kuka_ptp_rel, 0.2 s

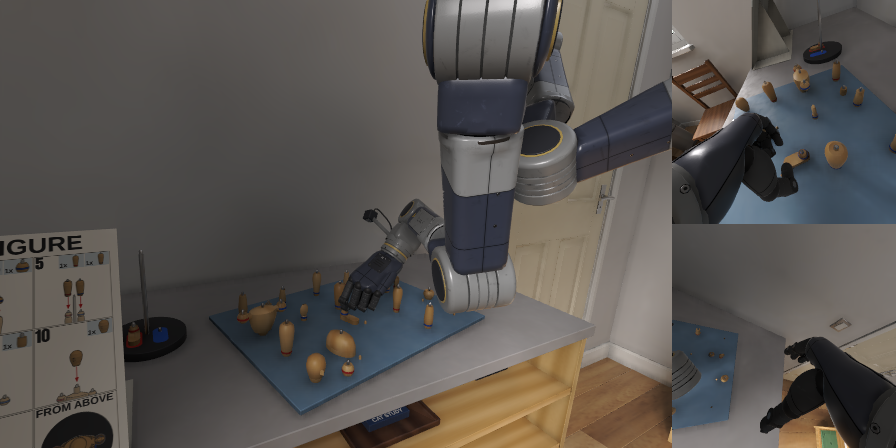R joints -61 67 51 102 -55 -97 -20, 507 -65 369, 0 0 -100, 100 0 0, 96, tips 15 -12 123, 21 106 124, 4 106 125, -13 107 122, -28 104 102. L joints -35 25 26 66 -47 -107 140, 454 221 44, 23 18 -96, 62 -78 0, 17, tips 17 -25 106, 17 -69 108, 7 -44 74, -10 -40 66, -21 -39 59. Torso joints 733. Base. Camera -250 414 394, 95 -20 -22, -19 -98 4

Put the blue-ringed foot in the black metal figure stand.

L: PTP_REL {A1 0.66, A2 0.21, A3 0.17, A4 -3.07, A5 0.23, A6 2.42, A7 1.56}
L: GRIP(16.3)
